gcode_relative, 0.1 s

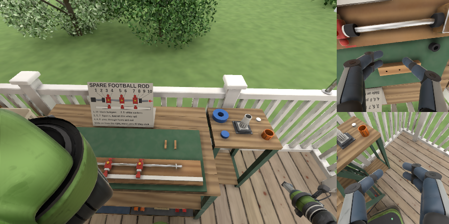R 500 -329 185, 68 -22 -70, -30 -95 0, 42, tips 0 -30 145, 12 29 147, -12 29 146. L 185 777 101, 0 6 -100, -26 96 5, 42, tips 0 30 145, 12 -29 146, -12 -29 146. Base. Head 29 47. Camera 101 39 837, 60 33 -73, 48 -88 0

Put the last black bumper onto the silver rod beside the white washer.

T1 G91 G1 X0.0 Y0.0 Z0.0 A0.0 B0.0 C0.0 S42.6
T2 G91 G1 X-9.5 Y23.1 Z-1.4 A0.7 B-2.0 C3.3 S41.8
